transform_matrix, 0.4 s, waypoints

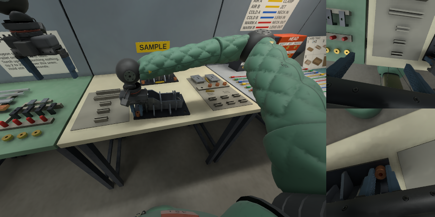R 534 51 19, 0 0 -100, 4 100 0, 23. L 572 312 213, 0 0 -100, -4 -100 0, 110. Camera 143 -10 389, 73 -12 -67, -16 -99 0
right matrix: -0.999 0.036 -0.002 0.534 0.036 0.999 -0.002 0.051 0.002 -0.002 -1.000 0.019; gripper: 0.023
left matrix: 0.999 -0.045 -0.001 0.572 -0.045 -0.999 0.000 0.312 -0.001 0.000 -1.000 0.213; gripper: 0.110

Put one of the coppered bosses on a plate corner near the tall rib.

right matrix: -0.999 0.037 -0.001 0.533 0.037 0.999 -0.003 0.051 0.000 -0.003 -1.000 0.016; gripper: 0.035
left matrix: 0.999 -0.045 -0.001 0.572 -0.045 -0.999 0.001 0.312 -0.001 -0.001 -1.000 0.213
